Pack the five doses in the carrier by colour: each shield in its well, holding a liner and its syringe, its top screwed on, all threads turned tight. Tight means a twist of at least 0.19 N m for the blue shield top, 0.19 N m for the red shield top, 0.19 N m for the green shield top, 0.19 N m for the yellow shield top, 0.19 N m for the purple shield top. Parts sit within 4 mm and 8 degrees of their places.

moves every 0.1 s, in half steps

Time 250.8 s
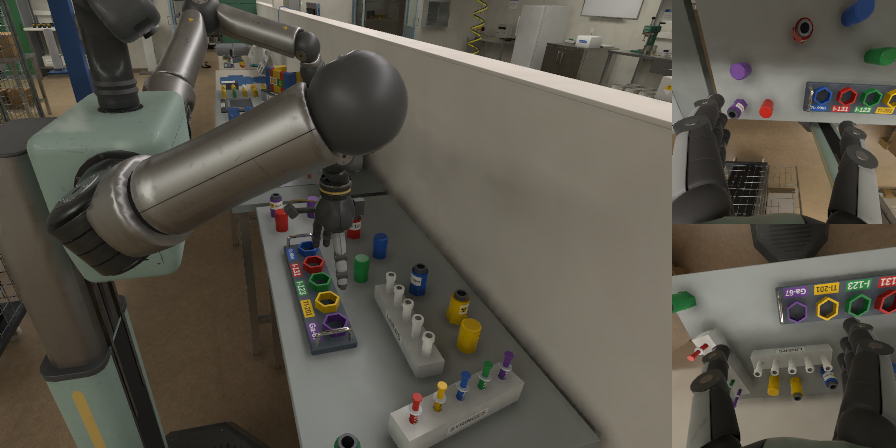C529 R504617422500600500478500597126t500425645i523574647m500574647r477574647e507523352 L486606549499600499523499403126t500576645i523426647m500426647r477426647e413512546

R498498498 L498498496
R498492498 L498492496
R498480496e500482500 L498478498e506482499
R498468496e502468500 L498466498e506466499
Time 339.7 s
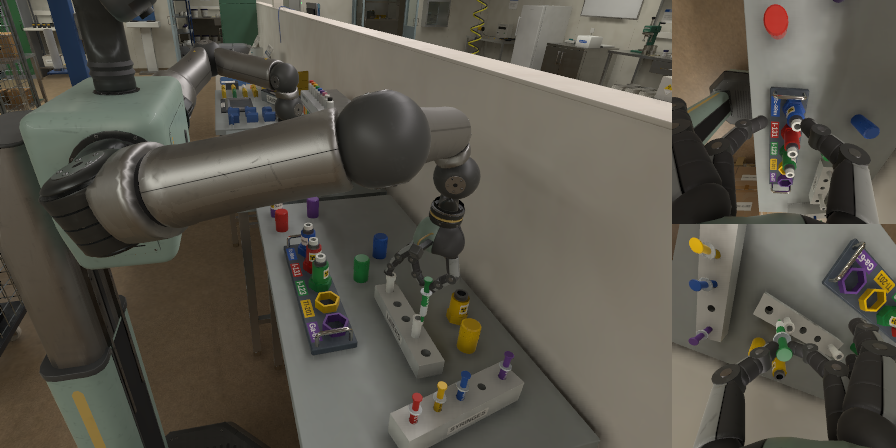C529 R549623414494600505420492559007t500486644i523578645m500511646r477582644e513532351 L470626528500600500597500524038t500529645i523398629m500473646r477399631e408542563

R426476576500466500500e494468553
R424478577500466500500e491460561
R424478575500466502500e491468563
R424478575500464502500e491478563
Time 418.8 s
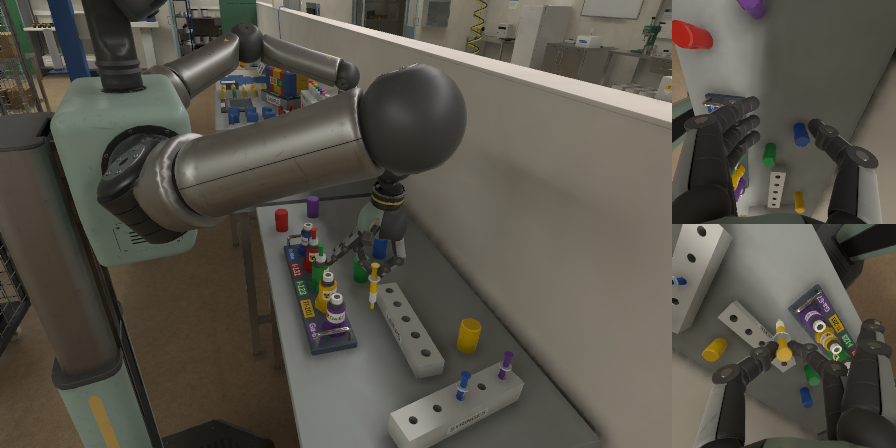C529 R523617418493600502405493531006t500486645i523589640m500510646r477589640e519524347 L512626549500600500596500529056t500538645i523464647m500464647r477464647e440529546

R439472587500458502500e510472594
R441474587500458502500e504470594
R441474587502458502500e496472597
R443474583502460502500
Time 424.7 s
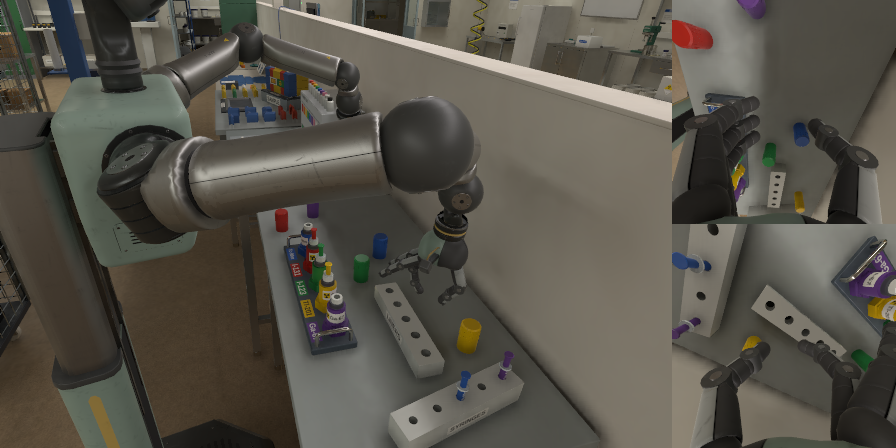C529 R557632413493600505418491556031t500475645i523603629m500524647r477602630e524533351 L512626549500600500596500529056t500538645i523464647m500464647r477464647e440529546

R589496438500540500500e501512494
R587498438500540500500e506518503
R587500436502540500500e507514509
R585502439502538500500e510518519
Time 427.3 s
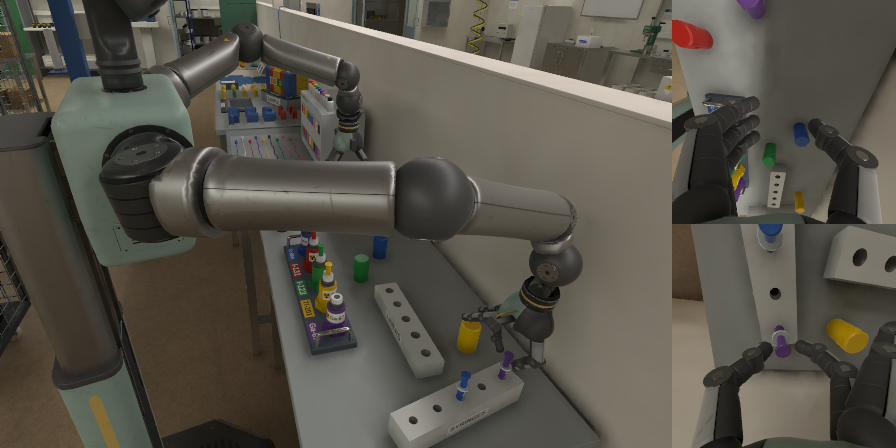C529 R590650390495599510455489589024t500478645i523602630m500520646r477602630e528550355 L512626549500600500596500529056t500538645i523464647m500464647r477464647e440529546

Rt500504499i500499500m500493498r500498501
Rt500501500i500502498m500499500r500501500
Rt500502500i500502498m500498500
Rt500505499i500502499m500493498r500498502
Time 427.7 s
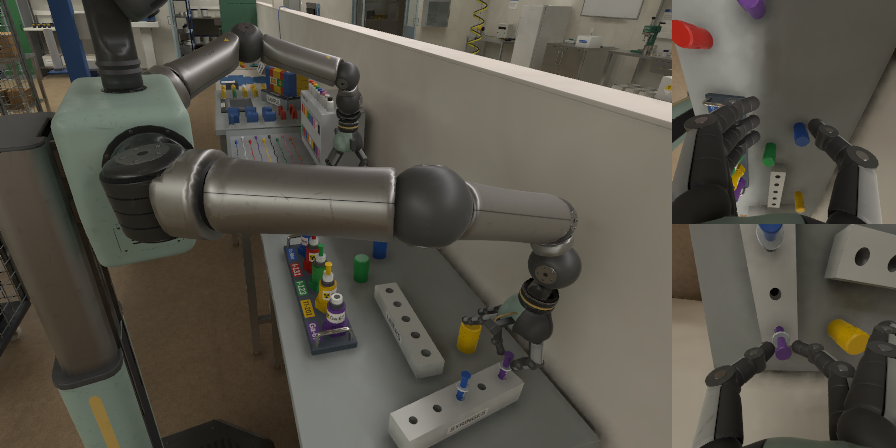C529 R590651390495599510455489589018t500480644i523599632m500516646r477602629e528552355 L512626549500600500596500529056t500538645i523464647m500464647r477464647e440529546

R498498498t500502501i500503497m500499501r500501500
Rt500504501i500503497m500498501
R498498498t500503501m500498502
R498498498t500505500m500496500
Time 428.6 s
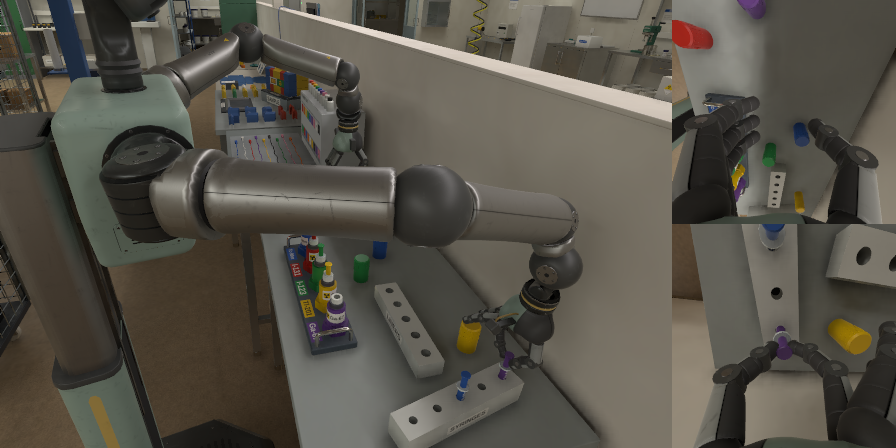C529 R590651390495599510455489589008t500486645i523600631m500511647r477601631e528552355 L512626549500600500596500529056t500538645i523464647m500464647r477464647e440529546

R496484500t500511495i500494505m500483492r500494505
R496466498i500494505r500494505
R498448498i500493505r500493505
R496434498i500493504r500493504
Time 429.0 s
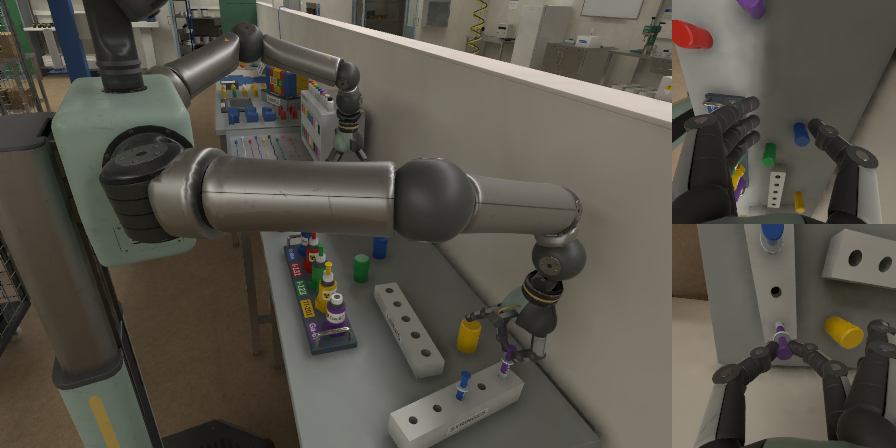C529 R590645390495599510455489589006t500486645i523592637m500511646r477593637e528549354 L512626549500600500596500529056t500538645i523464647m500464647r477464647e440529546

R490428503500496500500i500493504r500494504
R479432508498492500500i500493504r500493504
R456444520498482498500i500493504r500493504
R434452532498472498500i500493504r500496502
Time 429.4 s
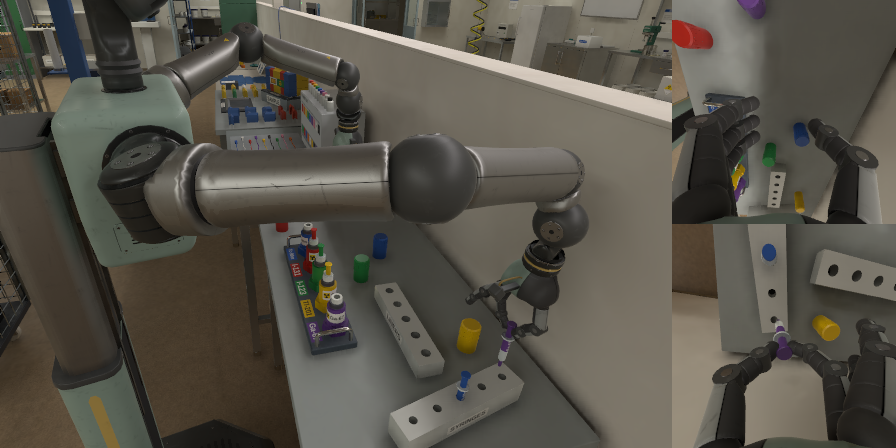C529 R587632391495599509451490587006t500486645i523585642m500511646r477585642e526541350 L512626549500600500596500529056t500538645i523464647m500464647r477464647e440529546

R415462539500462500500r500497502
R405468544500458500500i500497501r500497501e489472483
R406472546498456498500e487462493
R406472546498456500500e488458503
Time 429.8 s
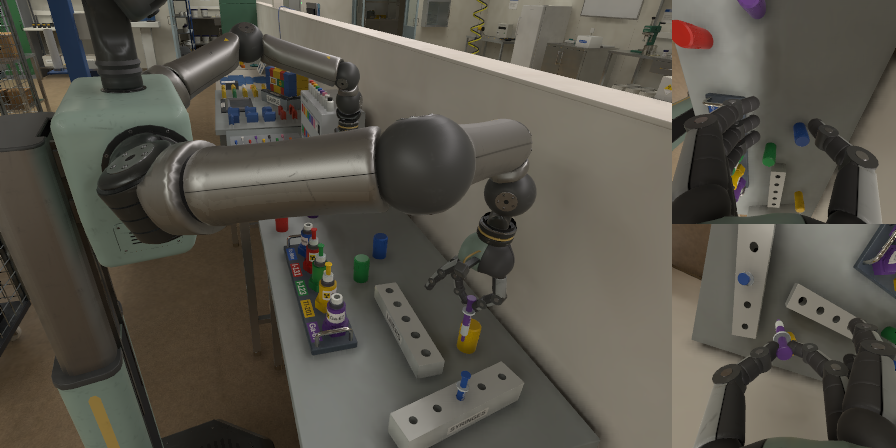C529 R567624402495600506425492566006t500486645i523578645m500511646r477580644e522534344 L512626549500600500596500529056t500538645i523464647m500464647r477464647e440529546

R404474546498458502500i500499500r500498501e493468507
R404472546500458502500e495476510
R405472544500456500500e497478514
R403472544500456500500e498476522
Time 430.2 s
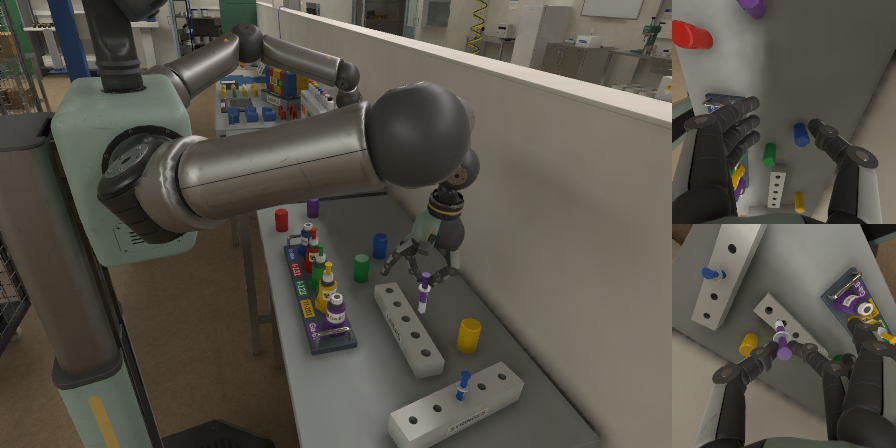C529 R547618412493600503408493539006t500486645i523577645m500511646r477578645e520528345 L512626549500600500596500529056t500538645i523464647m500464647r477464647e440529546

R406472546500458502500e493458535
R404474546500456504500e491454541
R406472546500456502500
R406474546500458502500
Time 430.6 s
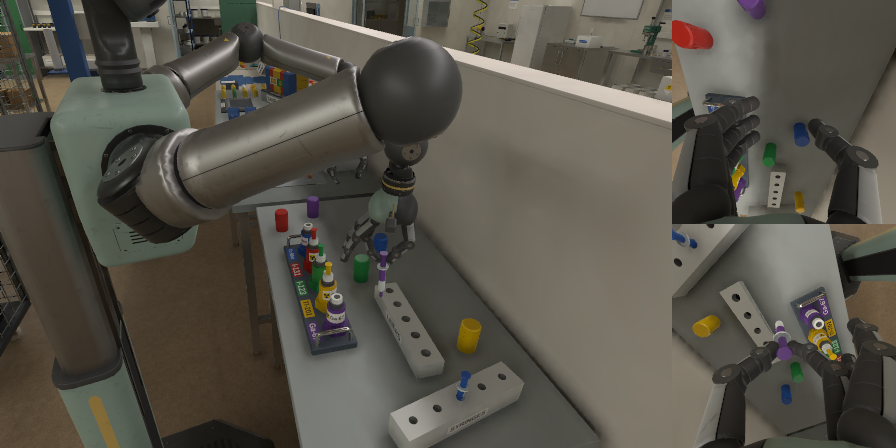C529 R526613422492600501401492507006t500486645i523577645m500511646r477578645e519519352 L512626549500600500596500529056t500538645i523464647m500464647r477464647e440529546

R409476542500460504500
R415482539500462504500
R432502532500470502500
R454524522500478502500
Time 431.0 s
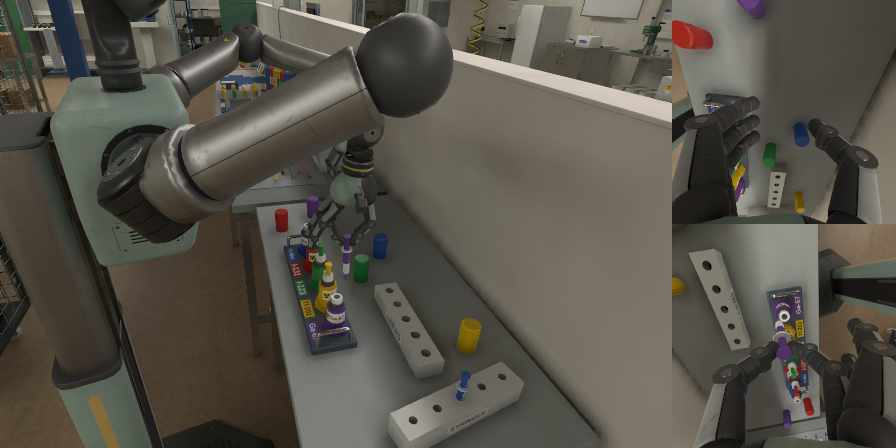C529 R509610431491600498402491480006t500486645i523577645m500511646r477578645e519515361 L512626549500600500596500529056t500538645i523464647m500464647r477464647e440529546

R475538510e510514525
R490542501502496502500e509518515
R498532498
R498514498
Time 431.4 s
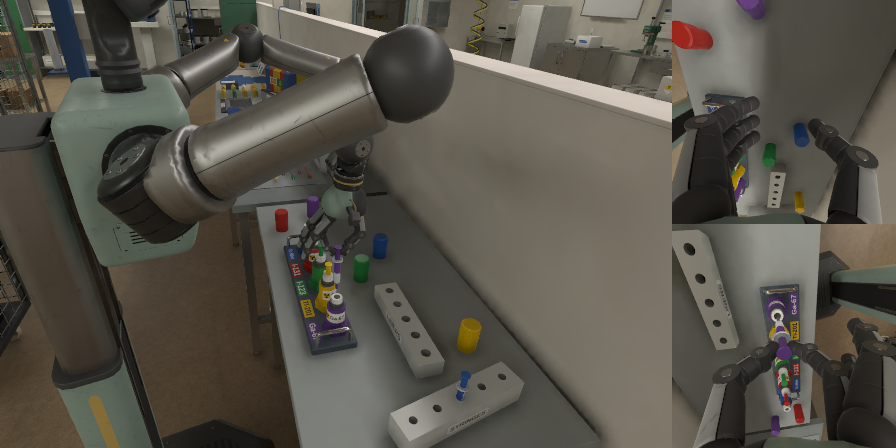C529 R506618432490599498404490475006t500486645i523577645m500511646r477578645e521518365 L512626549500600500596500529056t500538645i523464647m500464647r477464647e440529546

R498504498
hold
hold
hold
hold
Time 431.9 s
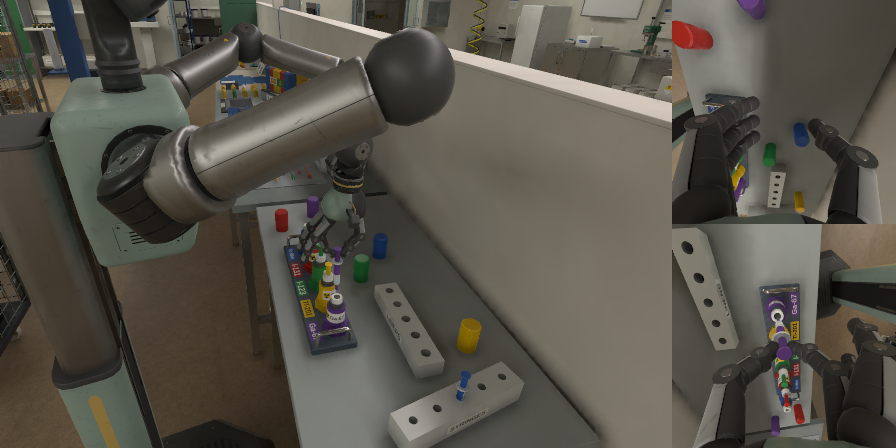C529 R506619432490599498404490475006t500486645i523577645m500511646r477578645e521519365 L512626549500600500596500529056t500538645i523464647m500464647r477464647e440529546

hold
R500500496
hold
hold
hold
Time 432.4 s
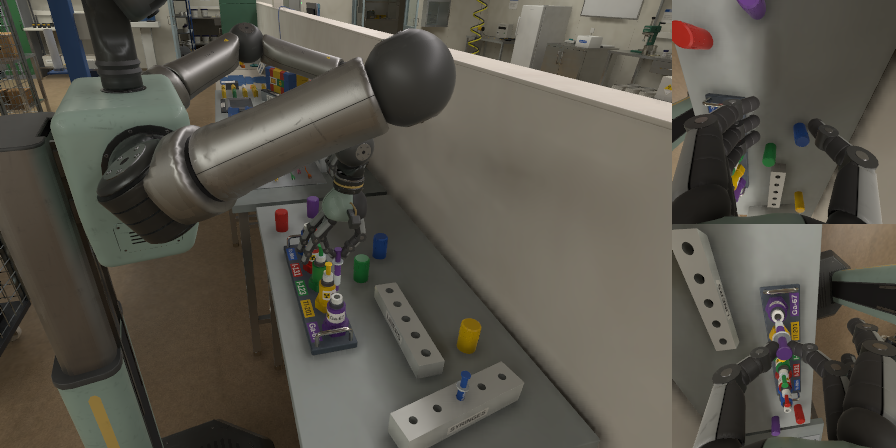C529 R506619432490599498404490475006t500486645i523577645m500511646r477578645e521519365 L512626549500600500596500529056t500538645i523464647m500464647r477464647e440529546

R500508498498500500500
R502520496498500502500
R502526498
R500530498
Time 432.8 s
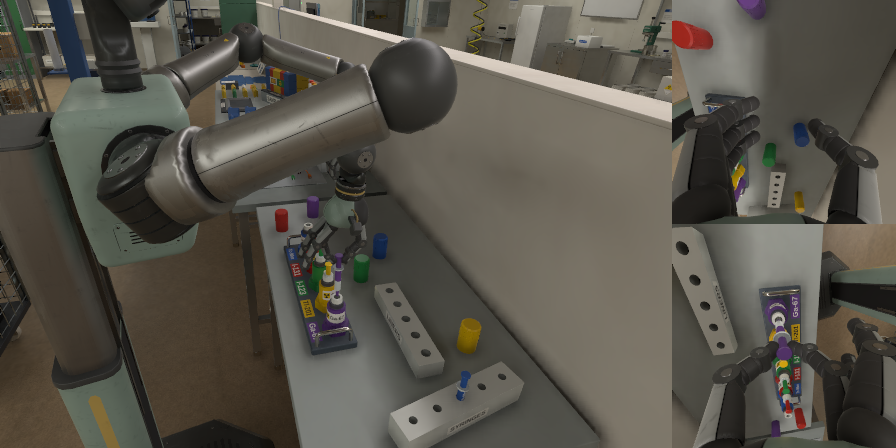C529 R507624432489599497404489475006t500486645i523577645m500511646r477578645e522521366 L512626549500600500596500529056t500538645i523464647m500464647r477464647e440529546

R498530498
R498532498
R498540498
R498548498
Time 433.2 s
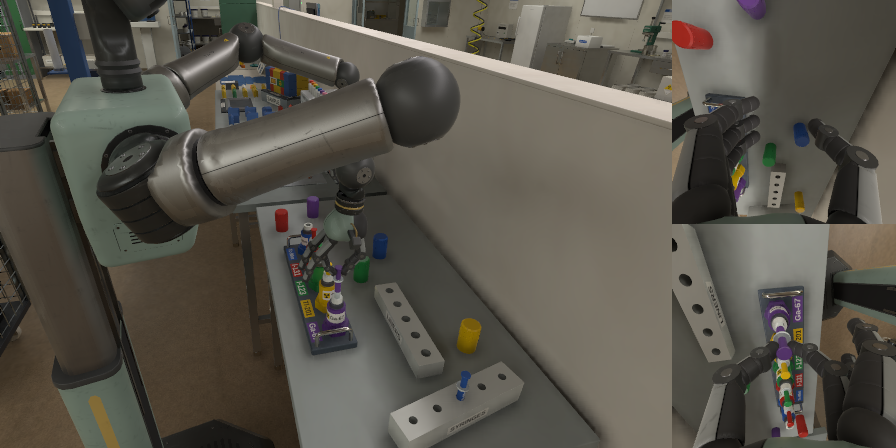C529 R507632432489599497404489475006t500486645i523577645m500511646r477578645e524526368 L512626549500600500596500529056t500538645i523464647m500464647r477464647e440529546

R498554498
R498554498e511532517
R498542498e507522515
R498526498
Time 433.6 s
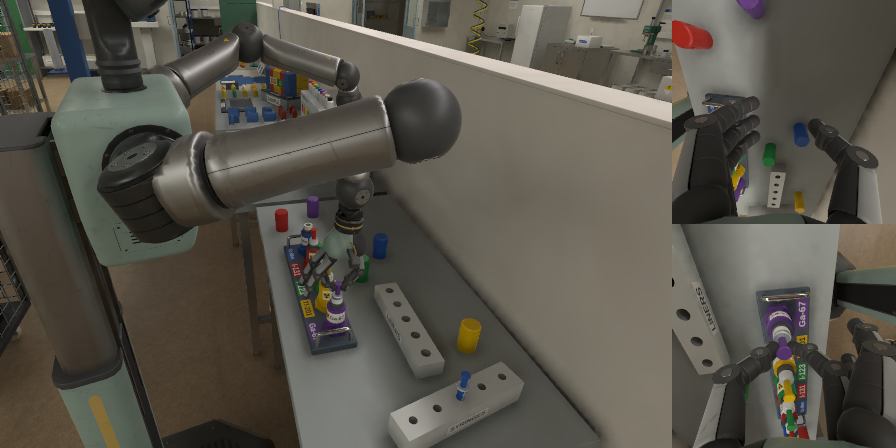C529 R507642432489599497404489475006t500486645i523577645m500511646r477578645e526532372 L512626549500600500596500529056t500538645i523464647m500464647r477464647e440529546

R498512498
hold
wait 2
Rt500510496m500488495
Rt500500501m500494498r500499500
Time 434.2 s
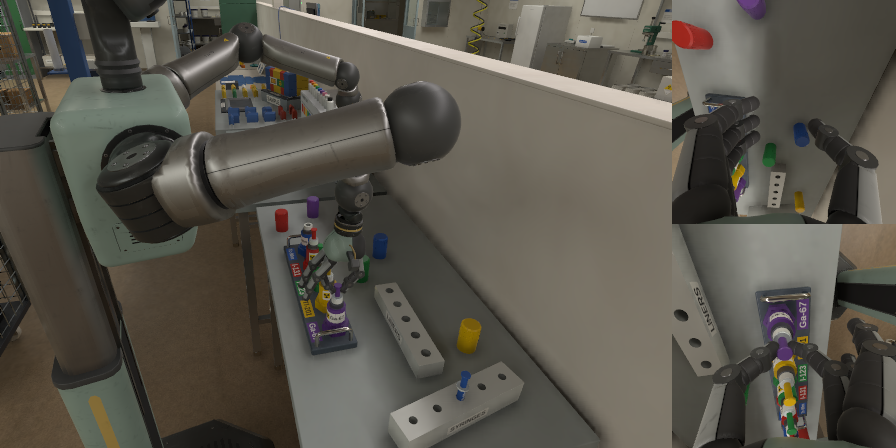C529 R507643432489599497404489475006t500487644i523577645m500511646r477578645e527533372 L512626549500600500596500529056t500538645i523464647m500464647r477464647e440529546

Rt500477507i500499501m500519506r500498501
Rt500453506i500497502m500536506r500497501
R498500498t500447501m500559499
Rt500461496
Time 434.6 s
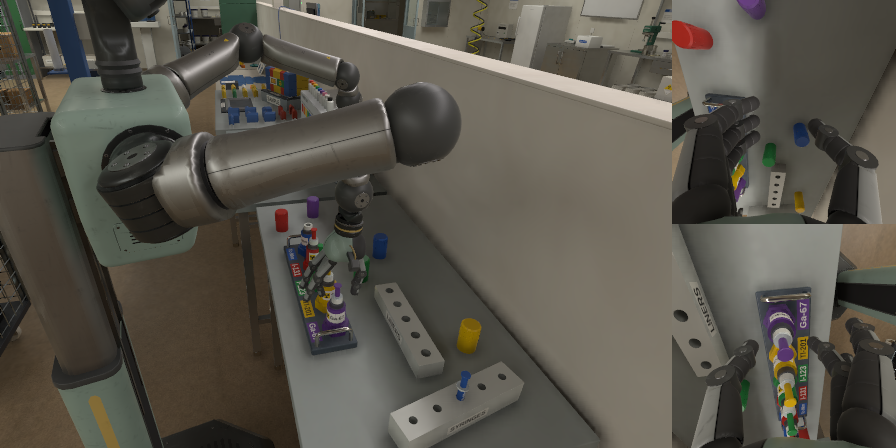C529 R507643432489599497404489475078t500450652i523575646m500546653r477575646e527534372 L512626549500600500596500529056t500538645i523464647m500464647r477464647e440529546

Rt500475493
Rt500485494m500511496
hold
R498496498t500497498i500498500m500500499r500498500
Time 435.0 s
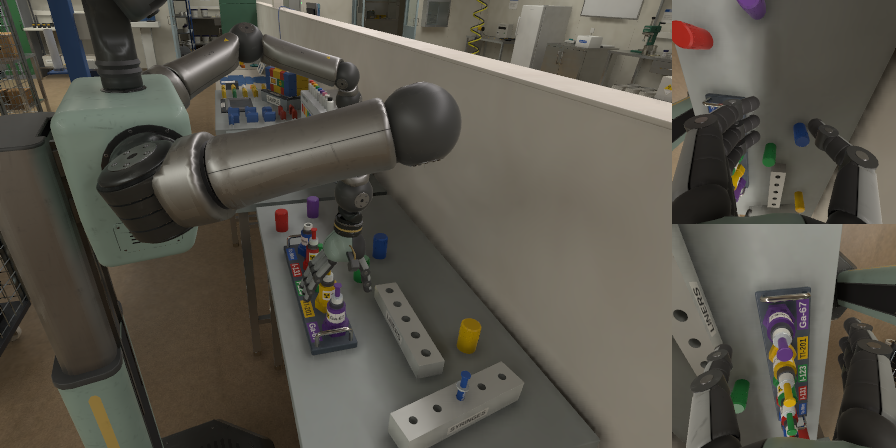C529 R507643432489599497404489475126t500426646i523574647m500573647r477574646e527533372 L512626549500600500596500529056t500538645i523464647m500464647r477464647e440529546

R500484500500498500500t500503499i500494500m500495500r500494500
R500472504500494500500t500507500i500492500m500492500r500492500
R504462520502484500500t500509500i500491500m500491500r500490500
R507460540504468500500t500510500i500490500m500490500r500490500
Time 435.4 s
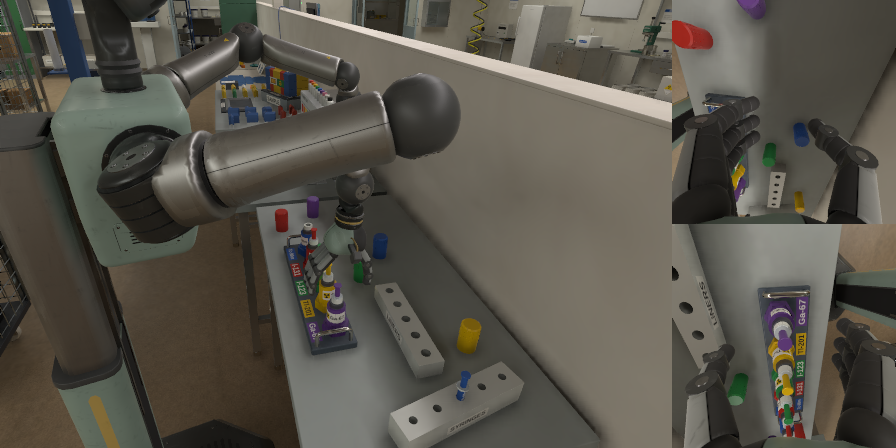C529 R507638434489599497406489469115t500432645i523565647m500565647r477565647e526530372 L512626549500600500596500529056t500538645i523464647m500464647r477464647e440529546

R515470563506448498500t500509500i500490500m500490500r500490500
R519486583506432496500t500507500i500490500m500489500r500490500e483480586
R522498594506424496500t500506500i500490500m500489500r500489500e478484600
R522500600506420498500t500506499i500490499m500489500r500489500e472490601
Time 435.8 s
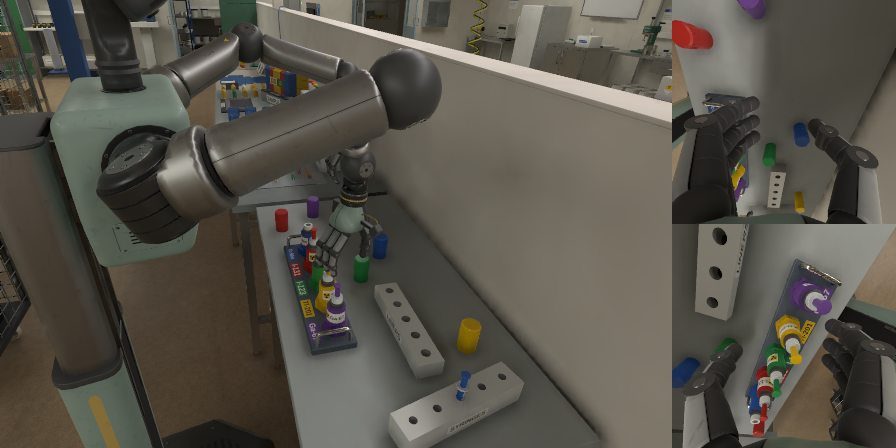C529 R512635451493600496430492429092t500442646i523553647m500552647r477552647e522526389 L512626549500600500596500529056t500538645i523464647m500464647r477464647e440529546

R522498600506418498500t500507499i500490499m500489500r500489500e466494599
R524498598506418496500t500508500i500490500m500490500r500490500e460496598
R524502596506418496500t500509500i500495500m500495500r500495500e456500596
R521510589504424496500t500510500i500495500m500497500r500497500
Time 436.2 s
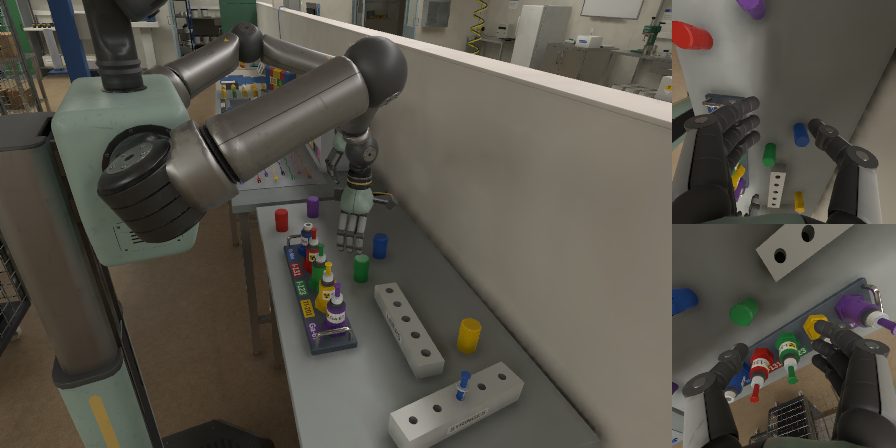C529 R517635473497600496483496402073t500450645i523542647m500540647r477541647e514524410 L512626549500600500596500529056t500538645i523464647m500464647r477464647e440529546

R518522575502436496500t500510500
R513536557502450498500t500501500m500497500r500497500e479548558
R509552537502466498500m500499500r500499500e499570536
R506560520502480500500t500500499e508576523
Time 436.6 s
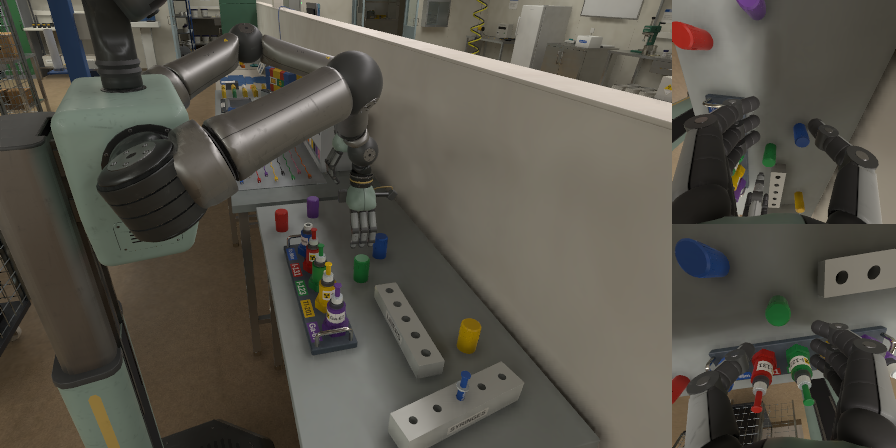C529 R521641486500600496519496402065t500456645i523539647m500539647r477539647e508533423 L512626549500600500596500529056t500538645i523464647m500464647r477464647e440529546

R502556506t500500499e509570515
R498546500502498498500t500504500i500498500m500498500r500498500e509556507
R498532496t500501500i500501500m500501500r500500499e506540503
R498514496t500501500i500500501m500500499r500500499e504528502
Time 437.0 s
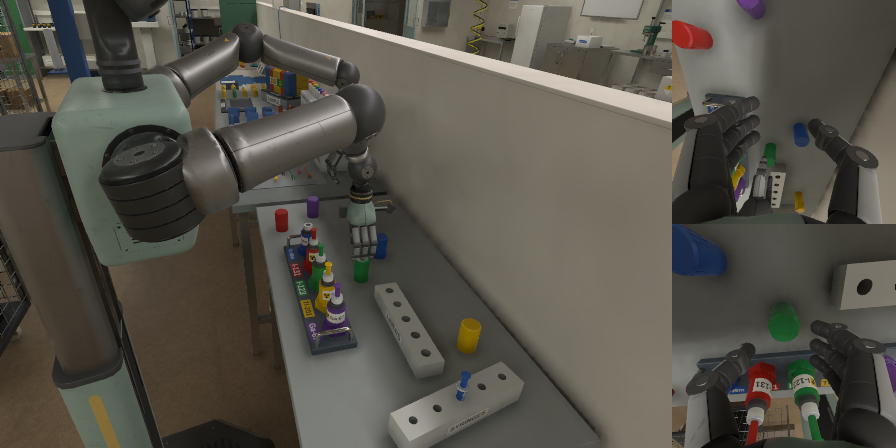C529 R521653488501600497525496403063t500457645i523538647m500538647r477538647e510545425 L512626549500600500596500529056t500538645i523464647m500464647r477464647e440529546

Rt500502500i500501500m500501500r500501500e502512500
R498500496
Rt500502500
hold
R500500498t500502500i500498500m500498500r500498500
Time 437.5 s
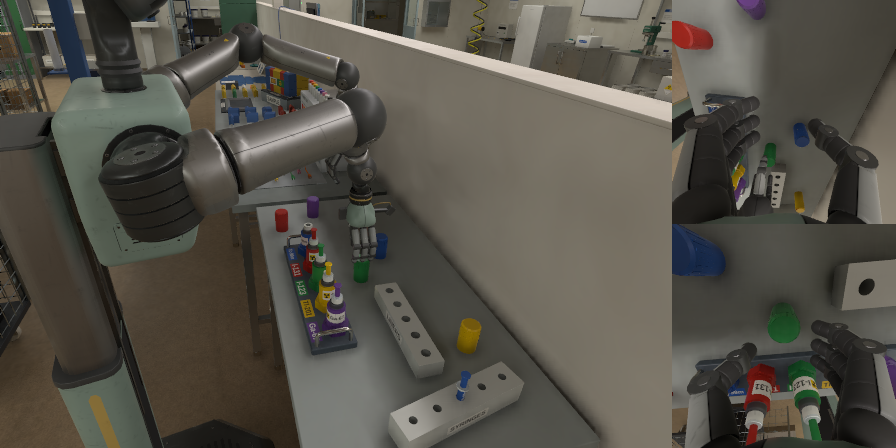C529 R521654488501600497525496403063t500458645i523539647m500539647r477539647e511546424 L512626549500600500596500529056t500538645i523464647m500464647r477464647e440529546

R508508499t500504500i500496500m500496500r500496500
R516520501i500498500m500498500r500498500
R514534501t500501500e495540512
R510538499500500502500t500503500i500496500m500496500r500496500e499552508
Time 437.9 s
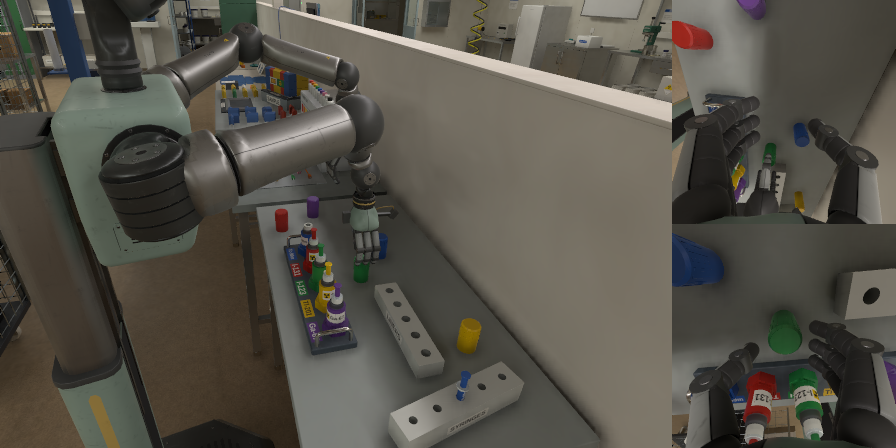C529 R524658489501600497525496403058t500461645i523537647m500537647r477537647e510550426 L512626549500600500596500529056t500538645i523464647m500464647r477464647e440529546

R504528498t500502500i500499500m500499500r500499500
R502514496t500506499i500497499m500497499r500497499
Rt500502500i500498500m500497500r500498500
Rt500502500m500498500
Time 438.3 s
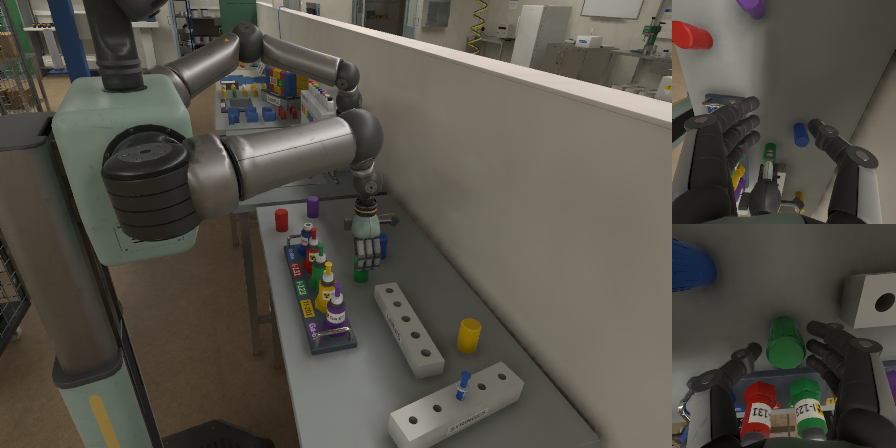C529 R525662489500600496525497403051t500465645i523534646m500534646r477534646e510555426 L512626549500600500596500529056t500538645i523464647m500464647r477464647e440529546

Rt500506499i500496500m500496500r500496500
Rt500501500i500499500m500499500r500499500
Rt500501500i500499500m500499500r500499500
R498498494t500503500i500496500m500496500r500496500
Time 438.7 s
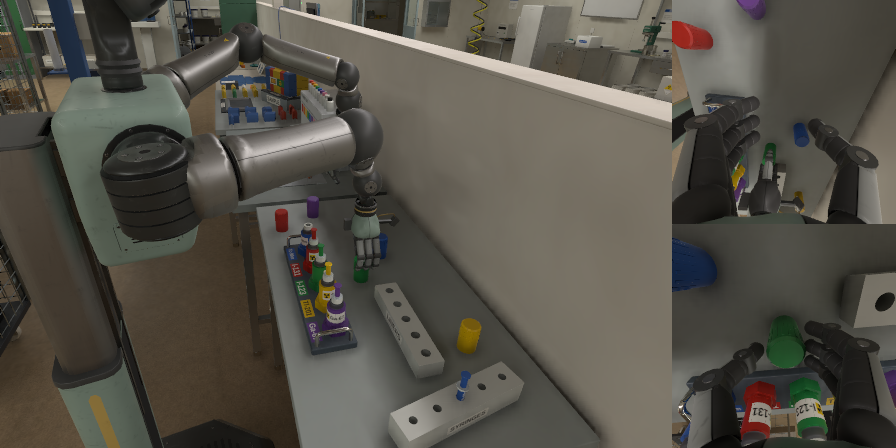C529 R525662489500600497525497403046t500467644i523532646m500531647r477532646e510555426 L512626549500600500596500529056t500538645i523464647m500464647r477464647e440529546

R495498492t500504500i500495500m500495500r500495500
Ri500495500m500495500
Rt500504500i500495500m500499500r500496500
Rt500499500i500495500m500501500r500496500
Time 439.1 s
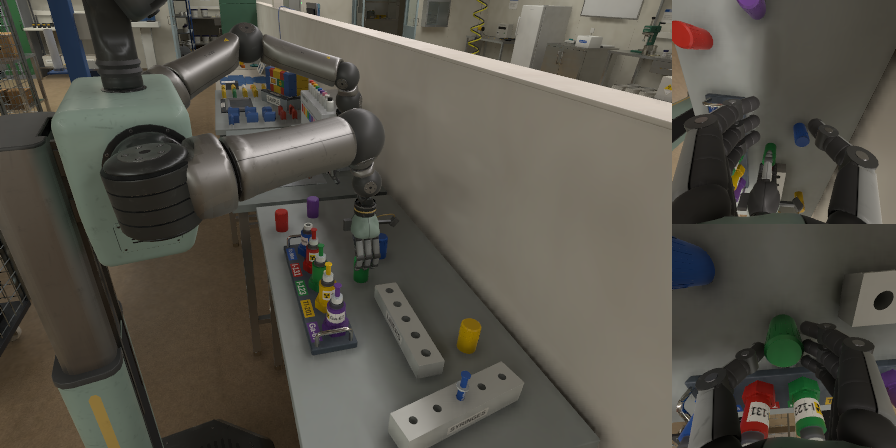C529 R524662488500600497525497403040t500470645i523526646m500528647r477527646e511555426 L512626549500600500596500529056t500538645i523464647m500464647r477464647e440529546

Ri500495500r500496500
Ri500495500r500496500
Ri500495500r500496500
Ri500495500r500496500
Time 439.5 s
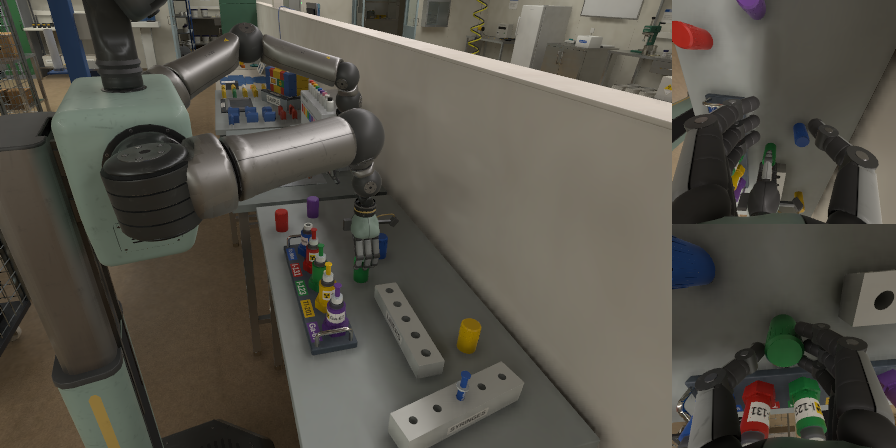C529 R524662488500600497525497403043t500469645i523520646m500529647r477522646e511555426 L512626549500600500596500529056t500538645i523464647m500464647r477464647e440529546

Ri500495500r500496500
Ri500495500r500496500
Ri500501500r500496500
Ri500501500r500496501
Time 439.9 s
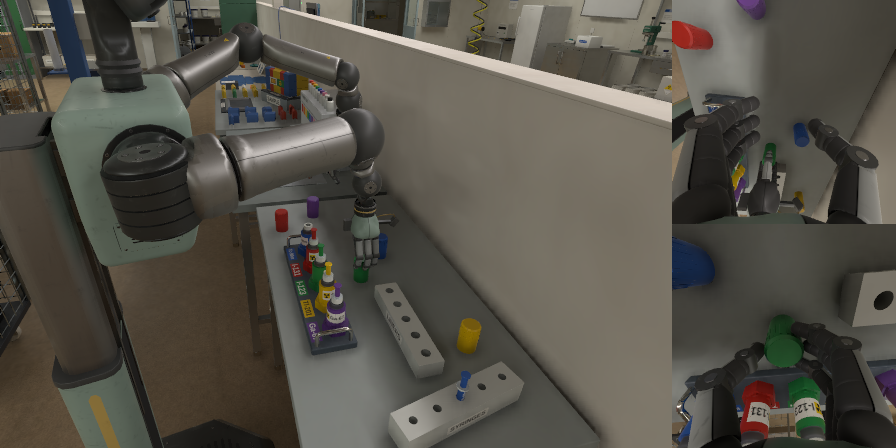C529 R524662488500600496525497403043t500469645i523517647m500529647r477517646e511555426 L512626549500600500596500529056t500538645i523464647m500464647r477464647e440529546

Rr500496501
Rr500495500
Rr500493499
Rr500493499
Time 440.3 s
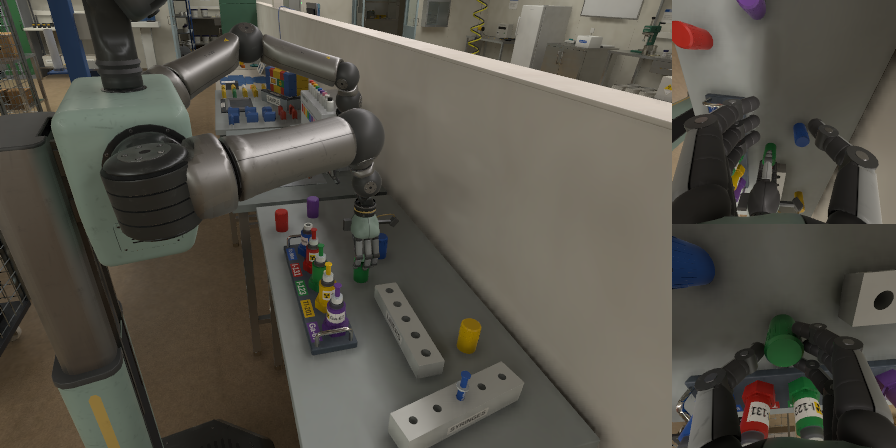C529 R524662488500600496525497403043t500469645i523518647m500529647r477515648e511555426 L512626549500600500596500529056t500538645i523464647m500464647r477464647e440529546

Rr500493499
Rr500493499
Rr500493499
Rt500505499i500497499m500497499r500495498
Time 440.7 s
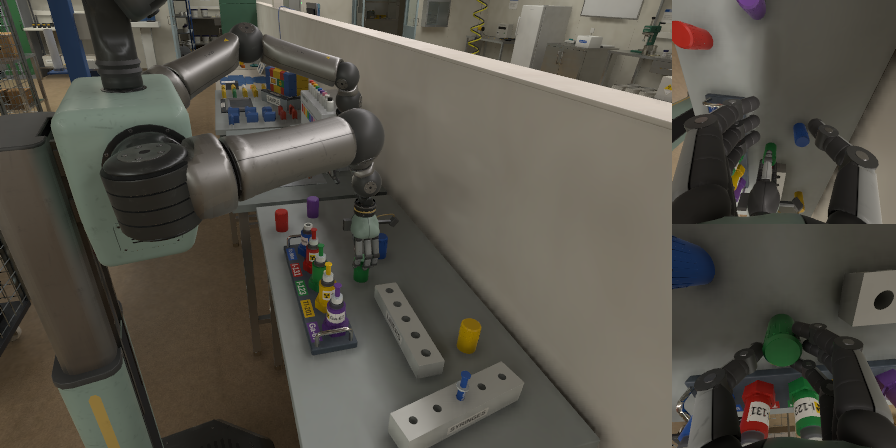C529 R524662488500600496525497403043t500468645i523518647m500529647r477510648e511555426 L512626549500600500596500529056t500538645i523464647m500464647r477464647e440529546

Rt500517496i500491497m500491498r500490495
Rt500528490i500485494m500485496r500485492
Rt500524492i500488495m500489497r500487493
Rt500522493i500489496r500487495
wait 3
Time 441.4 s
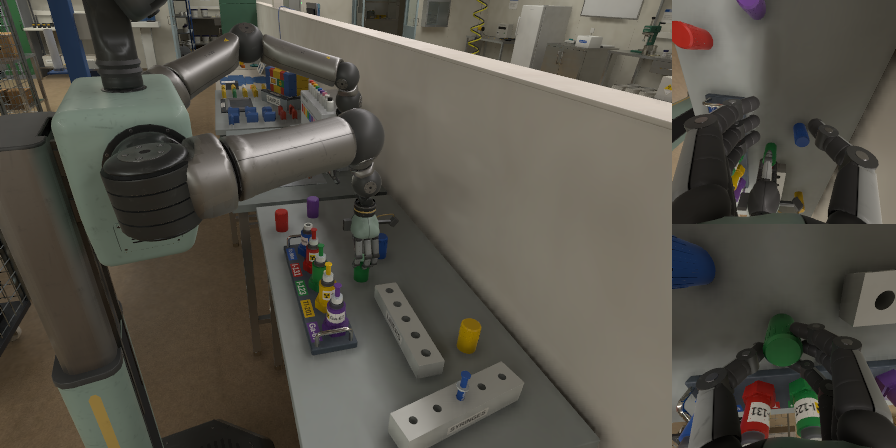C529 R524662488500600497525497403037t500471644i523516646m500526646r477508647e511555426 L512626549500600500596500529056t500538645i523464647m500464647r477464647e440529546

hold
hold
R498496494
hold
hold
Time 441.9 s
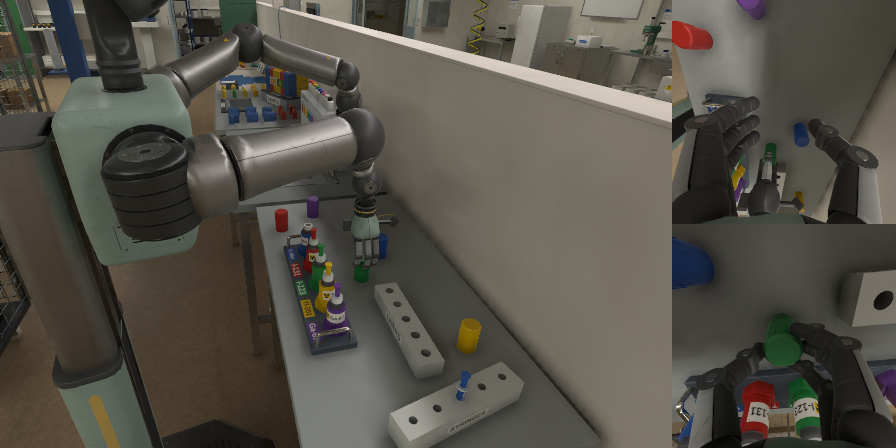C529 R524662488500600496525497403037t500471644i523516646m500526646r477508647e511555425 L512626549500600500596500529056t500538645i523464647m500464647r477464647e440529546

hold
R498484496
R498468496500498500500
R496448496502494498500t500523492i500488496m500488497r500487494
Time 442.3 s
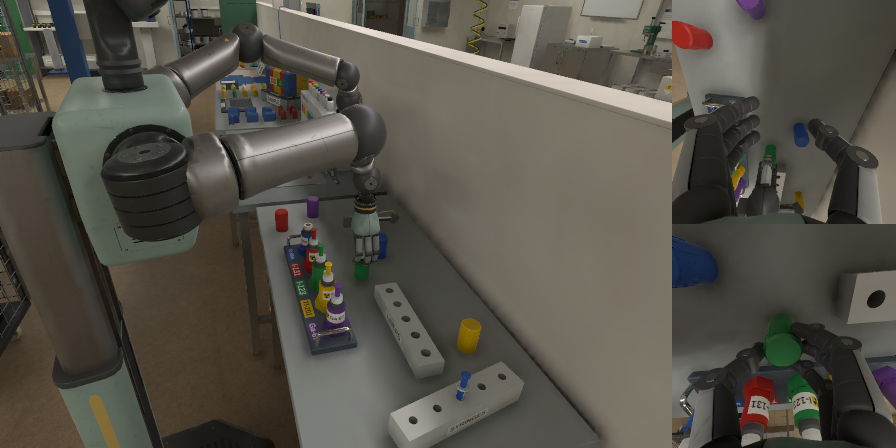C529 R524659488500600496526496404037t500471644i523516646m500526646r477508647e511553425 L512626549500600500596500529056t500538645i523464647m500464647r477464647e440529546

R489432493502488500500t500526490i500486495m500487496r500485493
R485424487500480500500t500529489i500485494m500485496r500484492
R479424484500470500500t500530488i500484494m500484496r500483492
R464422479500452500500
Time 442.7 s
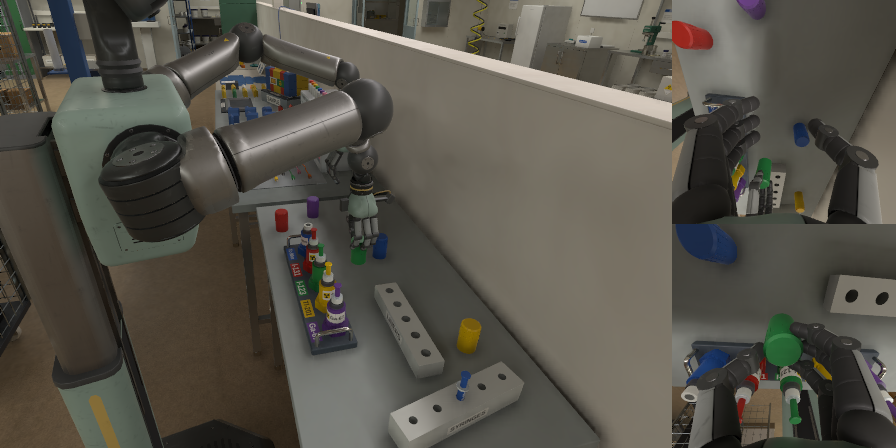C529 R520644486501600497544497410036t500472644i523516646m500526646r477508647e513541421 L512626549500600500596500529056t500538645i523464647m500464647r477464647e440529546

R454418474502436502500m500484495
R445418468502424502500
R441418463500416500500
R439422465500416500500
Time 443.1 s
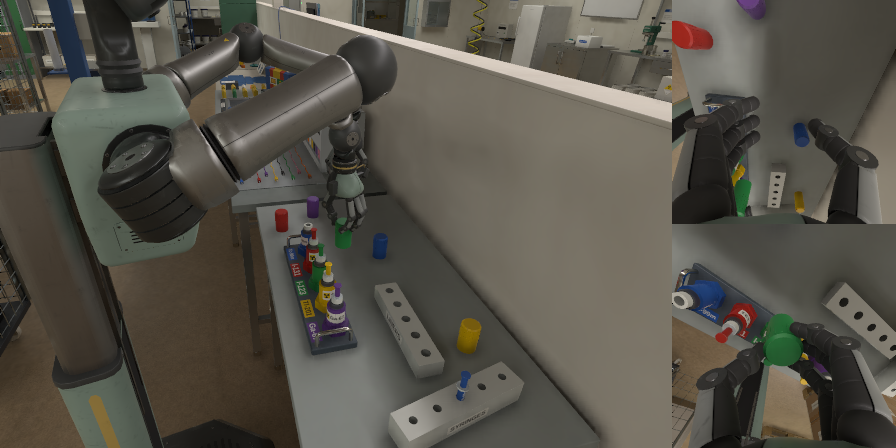C529 R509627479503600499586497449036t500472644i523515646m500526646r477508647e512524413 L512626549500600500596500529056t500538645i523464647m500464647r477464647e440529546

R439424467500418500500
R447434468500426500500
R458450473500438500500
R466476479500452500500
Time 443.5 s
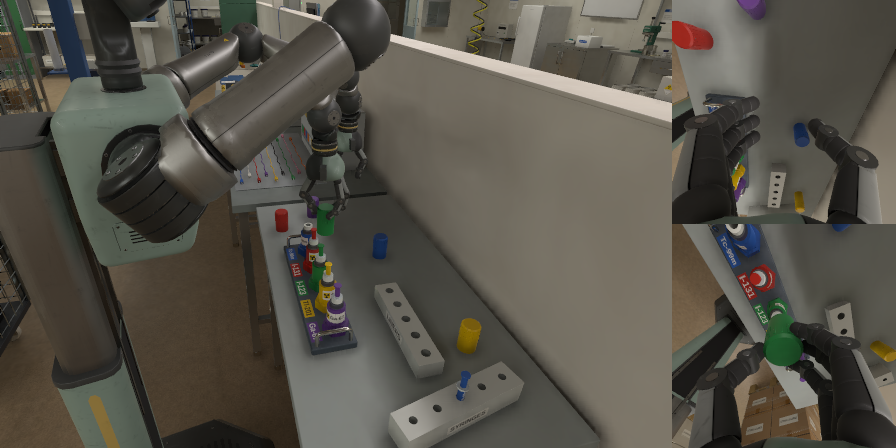C529 R498615474503600501600497499036t500472644i523515646m500526646r477508647e508511407 L512626549500600500596500529056t500538645i523464647m500464647r477464647e440529546

R475504484500466500500
R485526489500480500500
R494534495
R498526496
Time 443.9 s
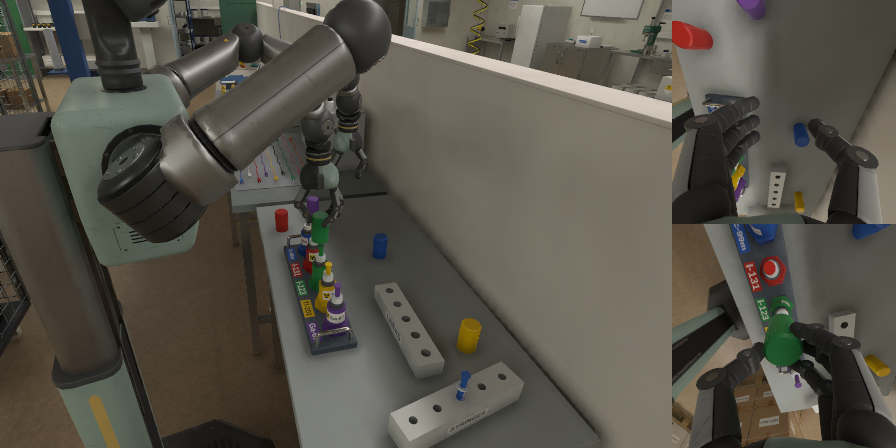C529 R495621472504600500599496512036t500472644i523515646m500526646r477508647e508512408 L512626549500600500596500529056t500538645i523464647m500464647r477464647e440529546

R498510498500500502500
R498500498
hold
hold
hold
